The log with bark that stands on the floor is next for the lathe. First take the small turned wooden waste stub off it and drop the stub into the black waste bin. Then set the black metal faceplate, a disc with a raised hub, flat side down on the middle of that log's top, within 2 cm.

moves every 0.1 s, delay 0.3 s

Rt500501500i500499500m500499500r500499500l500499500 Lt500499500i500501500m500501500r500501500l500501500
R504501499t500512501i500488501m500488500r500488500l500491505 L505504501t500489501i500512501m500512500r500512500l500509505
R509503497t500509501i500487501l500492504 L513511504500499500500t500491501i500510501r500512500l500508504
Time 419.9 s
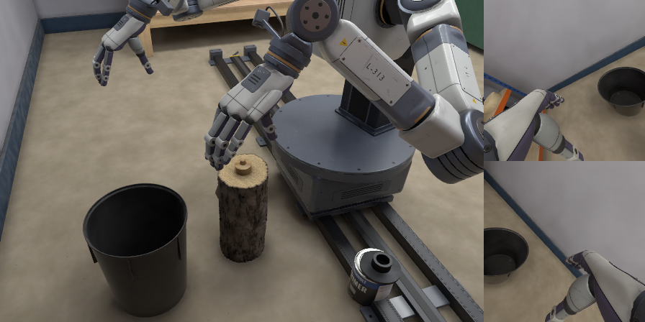C538 R431607471500600500415500448096t515488623i521606624m504606625r487607622l472604602e457590562 L502595382500600500585500552096t515512623i521394624m504394625r487393622l472396602e590593377

R518506494t500507501i500494500m500489500r500490500 L525521506t500493501m500510500r500510500
R525508491t500505500i500497500l501496502 L535530509500498500500t500497500m500499500l500504502
R532510488501500499500t500507501i500497500m500499500 L541536510500497500500t500488501i500506501m500502500
R535511487t500517501i500491501m500498500r500499500 L544539510500496500500t500497500i500503500l500499500
R537512487t500505500i500497500m500498500 L544540509500496500500t500489501i500506501m500505500
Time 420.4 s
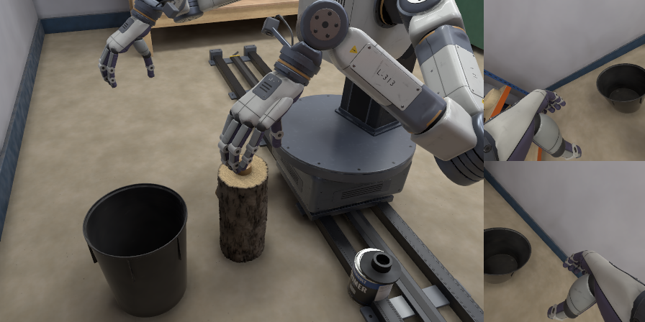C538 R436609470500600500415500448079t515499625i521594625m504593625r488593622l473593608e458591560 L510602383500600500584500554081t515502624i521405625m504406625r488406622l473407608e601594377

R539512487t500496499i500502500m500499500e501504484 L545541508500496500500t500501500i500498500m500501500
R538512487501500499500m500501500e497494485 L543540506500496500500t500504499i500498499e558437505
R537512486e495489484 L542541504500496499500i500498499e543408502
R536512487501500499500e496489482 L541541502501496499500e521397501
R538513486e497489479 L543541499501495500500t500501500e506411504
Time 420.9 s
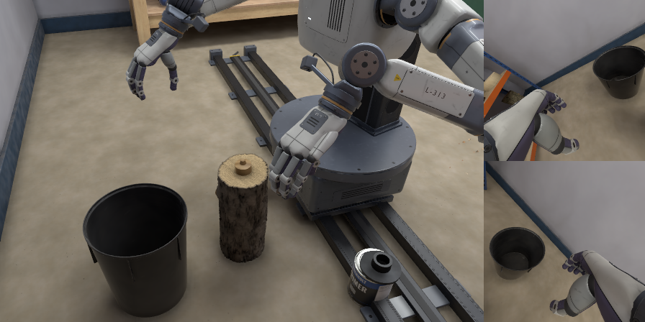C538 R454615463501600501415501448072t515504625i521591626m504591625r488593622l473593608e458593553 L530621388499600499581501559072t515495625i521408626m504408625r488407622l473407608e631581381

R538513486501500499500e496486477 L544541499501496500500
R538513486e496482475 L546539499501495500500
R538514487501500499500e497481473 L547538502500495500500
R538514487501500499500e500484470 L548537506500495500500
R537516487501500498500e503489469 L546536512500496500500
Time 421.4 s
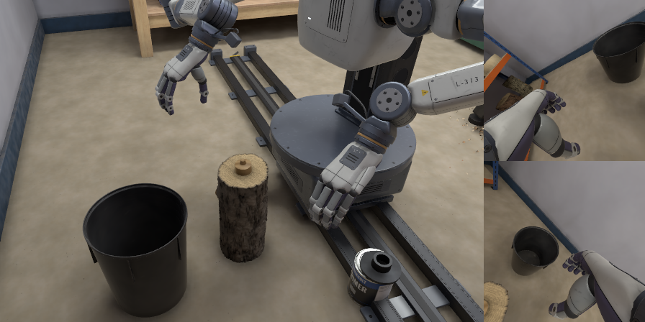C538 R471621457502600503415503448074t515502624i521591626m504592625r488593622l473593608e456587543 L550640388500600500576500564076t515499624i521408625m504408625r488407622l473407608e636546382

R537517486e504490468 L545535517500497500500
R536518487e505487467 L543535522500497500500
R535519487e508493467 L542537523500497500500
R532522489501500499500 L540539523500497500500
R528525490 L537542522500497500500
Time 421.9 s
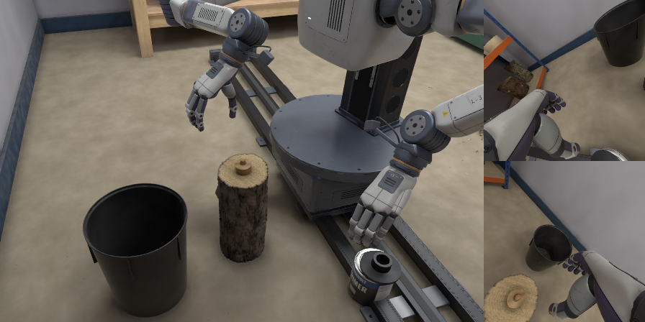C538 R489628451503600503415505448074t515502624i521591626m504592625r488593622l473593608e457581528 L572657394500600500572500569076t515499624i521408625m504408625r488407622l473407608e637547383

R521525493 L532544519
R513522495 L524543515500498499500
R506517498 L514535510
R502512499 L506525506
R501507500 L502514502
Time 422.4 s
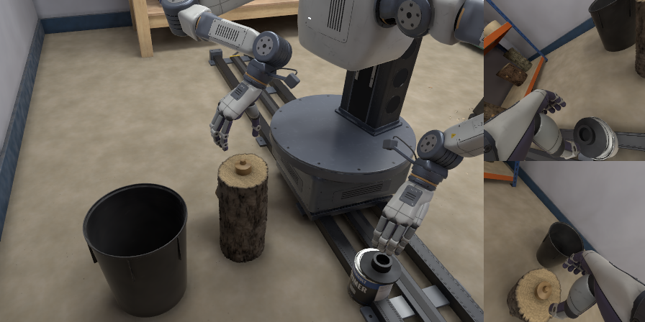C538 R501639447504600504415506448074t515502624i521591626m504592625r488593622l473593608e462585518 L589677404500600500569500572076t515499624i521408625m504408625r488407622l473407608e640564383

R500503500 L500506500
hold
hold
L500500500
R500501500t500506500i500496500m500495500r500496500l500497501
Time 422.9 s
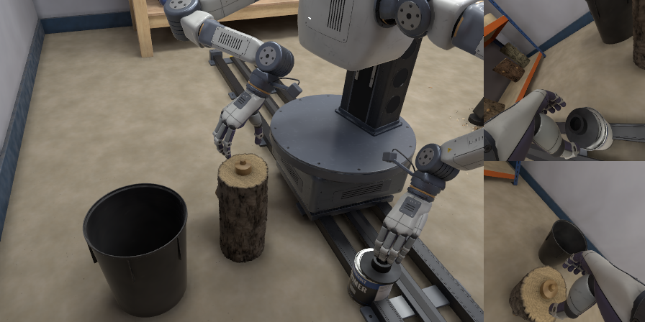C538 R502643447504600504415506448074t515502624i521591626m504592625r488593622l473593608e463587518 L590684405500600500569500573076t515499624i521408625m504408625r488407622l473407608e640571384

R500510500501500500500
R501521501i500496500m500495500r500495500l500494501
R501530502501500499500t500505500i500496500m500495500r500495500l500493501
R501532502501500499500t500505500i500496500m500495500r500495500l500494500
R500528502i500496500m500495500r500495500l500495500
R501521501t500504500i500496500m500495500r500495500l500496500
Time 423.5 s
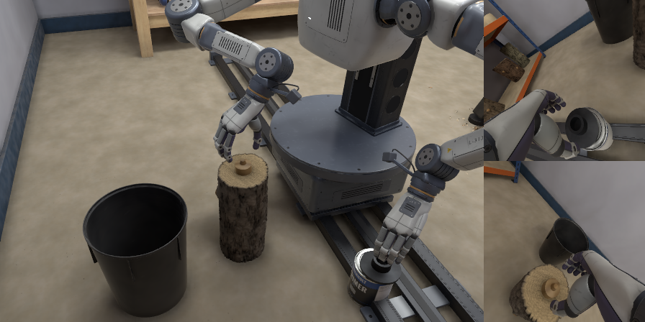C538 R502649447505600505415507448062t515509624i521586626m504586625r488587622l473586609e464590518 L590684405500600500569500573076t515499624i521408625m504408625r488407622l473407608e640571384

R501512501t500504500i500495500m500495500r500495500l500495500
Rt500504500i500495500m500495500r500495500l500495500
Rt500504500i500495500m500495500r500495500l500495500
Rt500504500i500495500m500495500r500495500l500495500
Rt500504500i500494500m500495500r500495500l500495500
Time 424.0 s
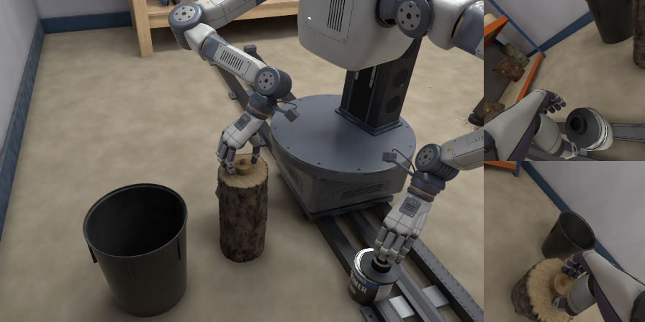C538 R502658448505600506415508448048t515515624i521579626m504578625r488579622l473578609e465593518 L590684405500600500569500573076t515499624i521408625m504408625r488407622l473407608e640571384

Rt500504500i500494500m500495500r500495500l500495500
Rt500501500i500499500m500495500r500495500l500495500
Rt500499500m500498500r500495500l500495500
Rt501511498i500493498m500498499r500495500l500498500
Rt502522495i500487497m500496498
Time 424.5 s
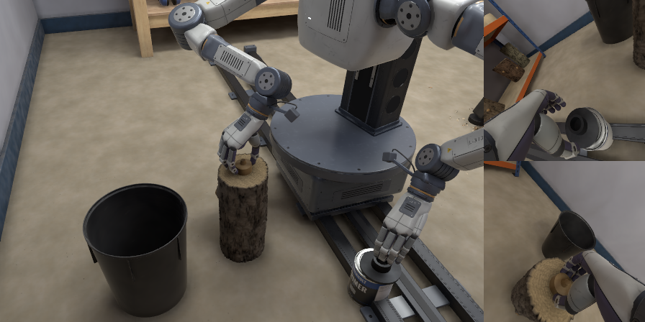C538 R502658448505600506415508448039t515518625i521573626m504571626r488571622l473570609e465593518 L590684405500600500569500573076t515499624i521408625m504408625r488407622l473407608e640571384

Rt501522495m500495498
Rm500494498r500499500l500499500
Ri499487497r500499500
hold
hold
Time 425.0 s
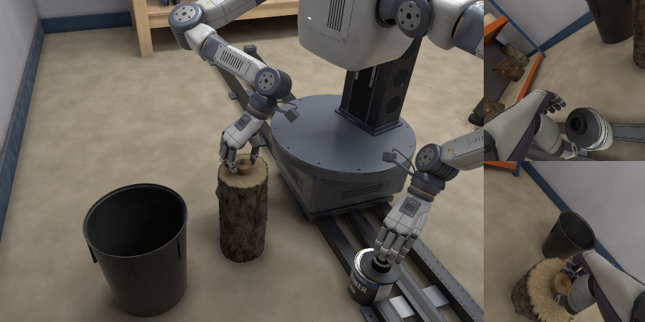C538 R502658448505600506415508448036t515521624i522572625m504570625r488566622l473568609e465593518 L590684405500600500569500573076t515499624i521408625m504408625r488407622l473407608e640571384

R498489499e498498501
R494479497
R481472491t503521495
R467473484499500501500
R455480478t503522495i499486497m501493498
R450487475498500501500t502522495
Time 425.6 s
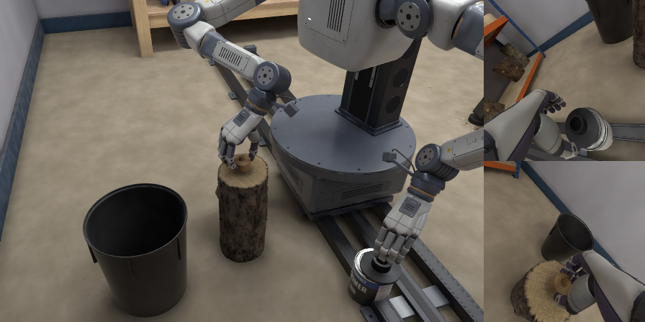C538 R500652446505600506415508448036t515521624i521572625m504570625r488565622l473567609e464591519 L590684405500600500569500573076t515499624i521408625m504408625r488407622l473407608e640571384

R447495474498500501500
R447498474498500502500t502523494i499485497
R447501474498500502500t502526493i499483496m500492497
R448503474498500502500t502528492m500491497e502500496
R448506474498500502500i499482495
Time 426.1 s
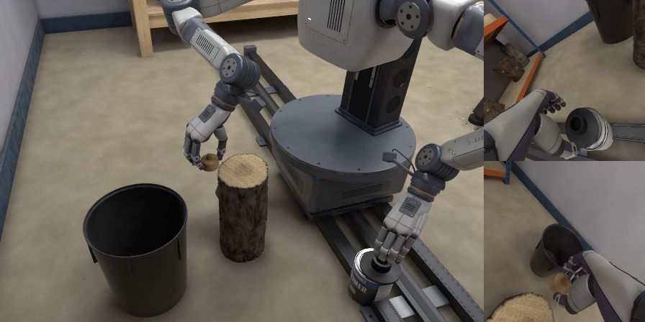C538 R477646435504600504415505448036t515521624i521572626m504570625r488565622l473567609e460583521 L590684405500600500569500573076t515499624i521408625m504408625r488407622l473407608e640571384

R449509474498500502500t502527492
R452515476498500502500
R458520479
R472523486
R485522492499500501500
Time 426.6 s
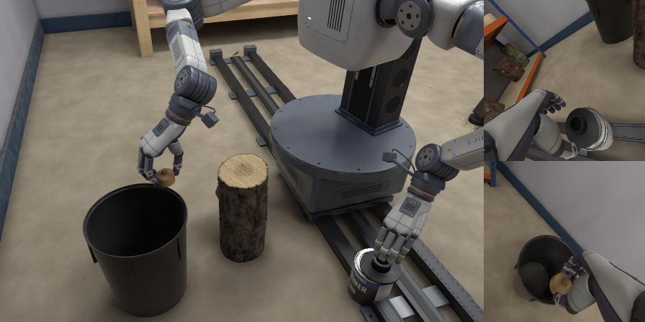C538 R452649422501600501415502448035t515521624i521572626m504570625r488565622l473567609e462583516 L590684405500600500569500573076t515499624i521408625m504408625r488407622l473407608e640571384

R496515497
hold
hold
hold
R500499500t501514497i500491498m500496499
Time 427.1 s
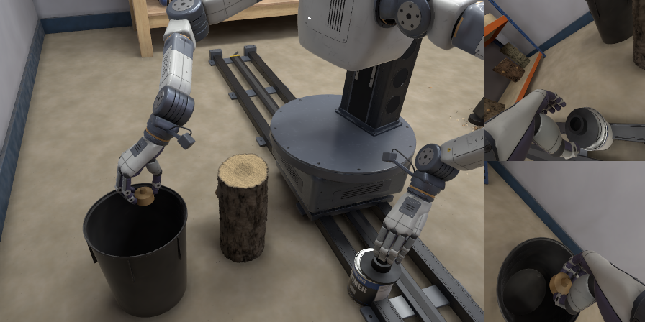C538 R444657418500600500415500448035t515521624i521572626m504570625r488565622l472567609e466587512 L590684405500600500569500573076t515499624i521408625m504408625r488407622l473407608e640571384

R500497500t500501500i500499500m500499500
R500496500t500498500i500502500m500502500r500502500l500502500
R500495500t500496500i500504500m500504500r500505500l500505500
R500491500t500491500i500510500m500511500r500515500l500516500
R500483500t500481500i500519500m500520500r500523500l499523499
R500471500t500485500i500514500m500516500r500519500l500519498
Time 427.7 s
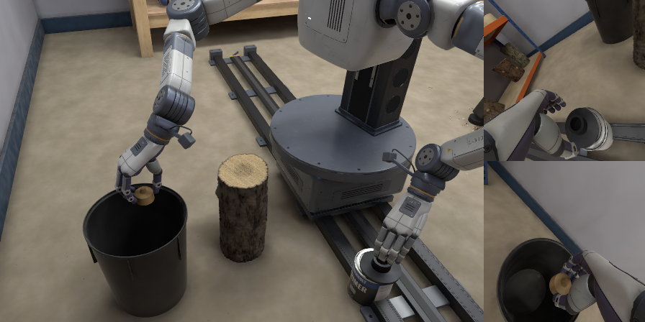C538 R444656419500600500415500448040t515519624i521574626m504572625r488566622l472568609e465586513 L590684405500600500569500573076t515499624i521408625m504408625r488407622l473407608e640571384

R501460502r500512499
R507452509t500498500l501503499
R512452517r500502500
R515463521
R513477519t500501500
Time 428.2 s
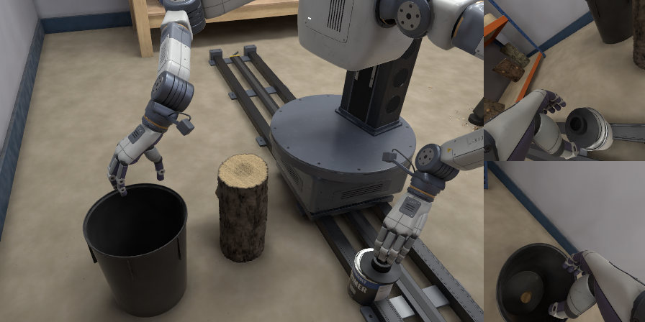C538 R445644419500600500415500448076t515501624i521592626m503592626r488591622l472593608e462579515 L590684405500600500569500573076t515499624i521408625m504408625r488407622l473407608e640571384

R509491513
hold
hold
hold
L499509498t500495500i500505500m500505500r500505500l500505501
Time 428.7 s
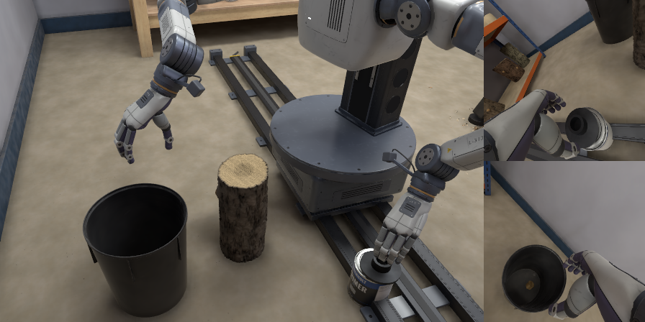C538 R450631427500600500415500448075t515502624i521592626m503592626r488592622l473594608e458573522 L590684405500600500569500573076t515499624i521408625m504408625r488407622l473407608e640571384

L497520496
L497529496500500501500t500495500i500505500m500505500r500505500l499505501
L497531497t500495500i500505500m500505500r500505500l499501499
L499527498t500495500i500505500m500505500r500505500l499498499
L499521499t500496500i500505500m500505500r500505500l499497498
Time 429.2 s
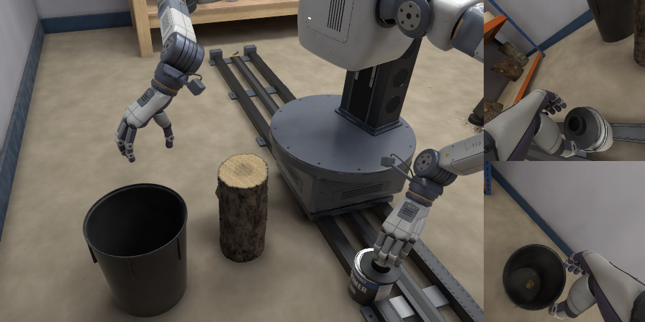C538 R450631427500600500415500448075t515502624i521592626m503592626r488592622l473594608e458573522 L590690404500600500569500573066t515494624i521413625m504413625r488412622l474416610e640576385

L500511499t500496500i500505500m500505500r500505500l499497498
Lt500496500i500505500m500505500r500505500l499497498
L500500500t500496500i500505500m500505500r500505500l499492498
Lt500496500i500505500m500505500r500505500
Lt500496500i500505500m500505500r500505500
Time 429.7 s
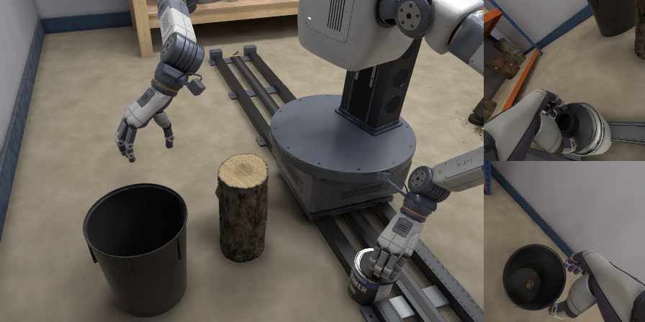C538 R450631427500600500415500448075t515502624i521592626m503592626r488592622l473594608e458573522 L589698404500600500569500573052t515487624i521421625m504421625r488420622l474418611e640584387

L500500500t500496500i500501500m500505500r500505500
Lt500496500i500499500m500505500r500505500
Lt500499500i500501500m500501500r500505500
Lt501482496i500511498m500505498
Lt503465489i499520495m500510496l500501500
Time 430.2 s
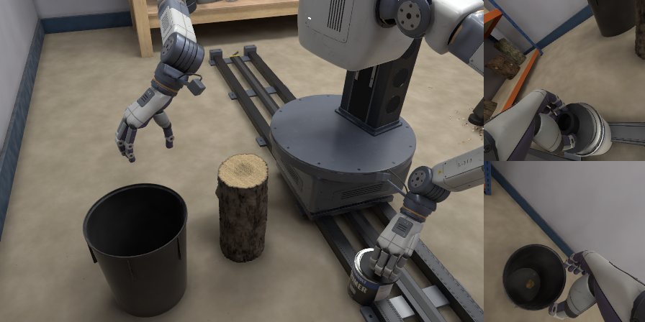C538 R450631427500600500415500448075t515502624i521592626m503592626r488592622l473594608e458573522 L589698404500600500569500573043t515483624i521424625m504426626r488428622l473410609e640584387

Lt505455482i499525493m500514495l500502501
Ll500502501
Lt505456482i500527492m501516495r500502500l500503501
Ll500501500
hold
hold
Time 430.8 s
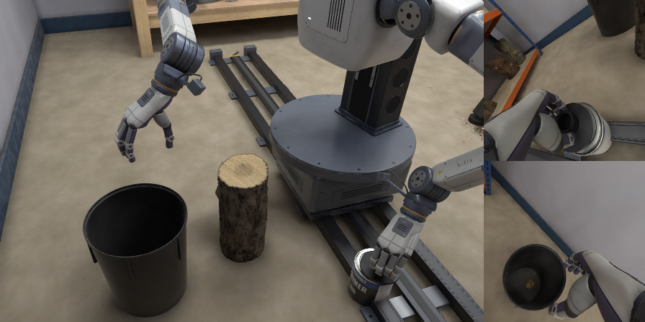C538 R450631427500600500415500448075t515502624i521592626m503592626r488592622l473594608e458573522 L589699404500600500569500573038t515479624i521425625m503427625r488431622l473412610e640584387

L500492499
L500483498
L500467497
L500452496500501500500
L497441494500502500500
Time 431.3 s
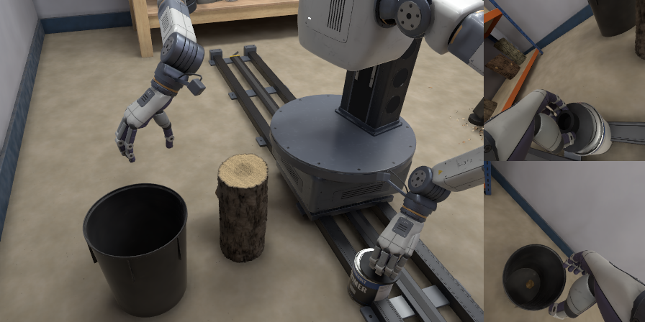C538 R450631427500600500415500448075t515502624i521592626m503592626r488592622l473594608e458573522 L589697404500600500569500573038t515479624i523425625m504427625r488433622l473416611e640581386

L493438491501503499500
L485439487501504499500
L477443484501504499500
L466450483501504500500
L457459483501504500500
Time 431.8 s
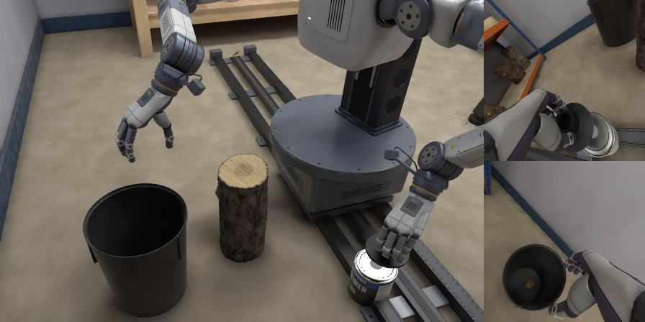C538 R450631427500600500415500448075t515502624i521592626m503592626r488592622l473594608e458573522 L588674401500600501571499571038t515479624i523425625m504427625r488433622l473416611e638556382

L448468486501504500500
L442476491501503500500
L440482501500503500500
L439486509500503500500
L442488519500503500500
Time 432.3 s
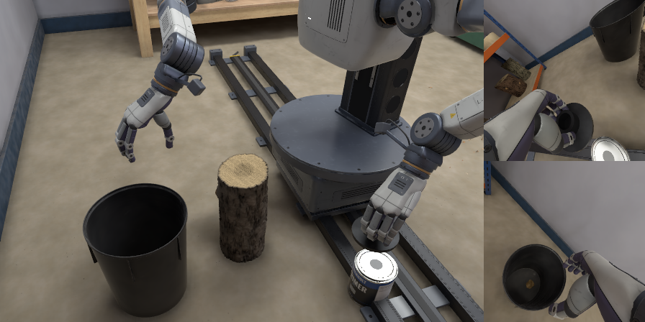C538 R450631427500600500415500448075t515502624i521592626m503592626r488592622l473594608e458573522 L569654393502600502575497566038t515479624i523425625m504427625r488433622l473416611e636544383

L444490526501503500500
L449492535501503500500
L452493541501504500500
L457494547500504499500t506456481
L461494551500504499500
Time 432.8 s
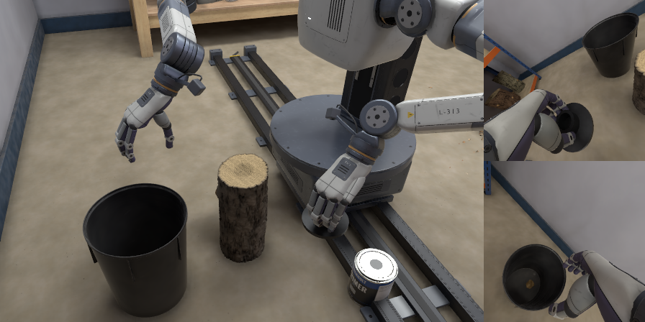C538 R450631427500600500415500448075t515502624i521592626m503592626r488592622l473594608e458573522 L542649400502600503578496563038t515479624i523425625m504427625r488433622l473416610e634585383

L465494554501504500500
L467494555501504500500
L466494553501505500500
L463493550501505499500t506457481i497528491
L461493543502504499500e439521526
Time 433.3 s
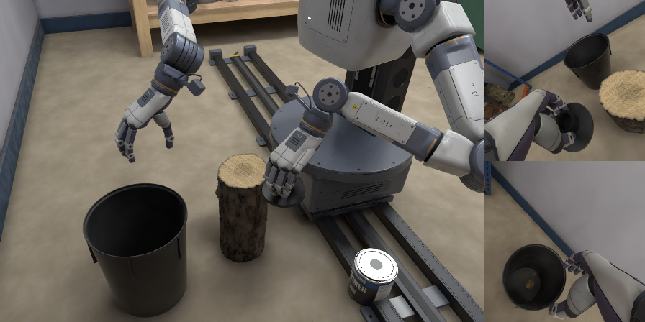C538 R450631427500600500415500448075t515502624i521592626m503592626r488592622l473594608e458573522 L523647423504600504582495558038t515479624i523425625m504427625r488433622l473415610e608619394

Re500504501 L462493536501503499500e444514523
L471495524e461507516
L481496515e476504511
L492497506e490501505
L497497502501500501500e497500501
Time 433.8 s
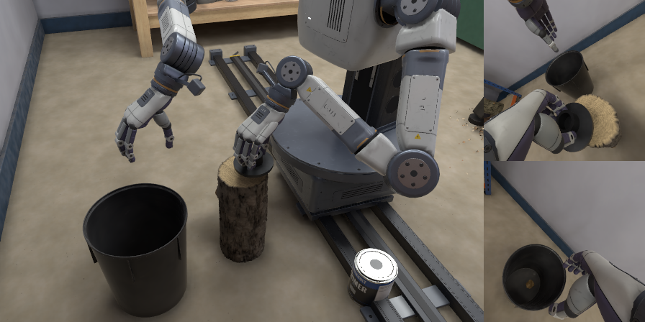C538 R450631427500600500415500448075t515502624i521592626m503592626r488592622l473594608e458574522 L505645444506600505585492552038t517479624i520425625m504427625r488433622l473415610e581630407

hold
Lt502457482
R500499500
L500503500
L501510500
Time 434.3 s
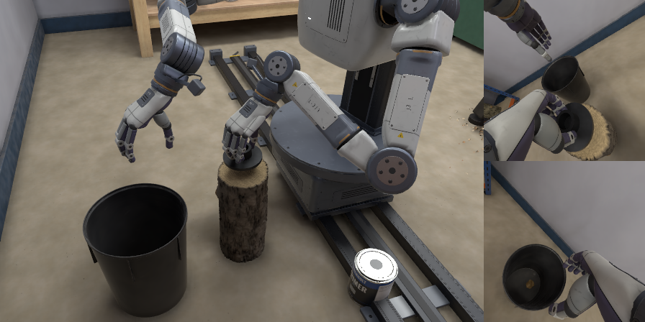C538 R450631427500600500415500448075t515502624i521592626m503592626r488592622l473594608e458574522 L502644446505600506585493552038t518479624i520425625m503427625r488433622l473415610e579630408

L502518501
L502521501
L502520501
L502514501
L501510501
